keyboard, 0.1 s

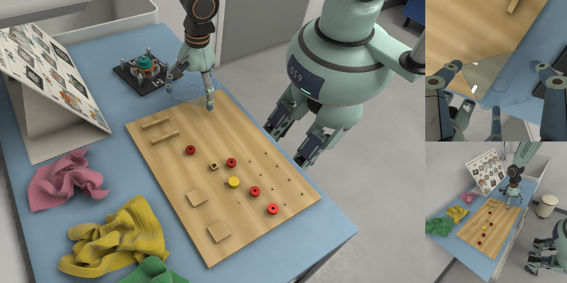R -14 562 649, 0 100 1, -53 -1 85, 126, tips 0 -73 147, 61 35 147, -61 35 147. Base. Camera 606, 4 77 64, 100 -6 0

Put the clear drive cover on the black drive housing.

> r2 x15
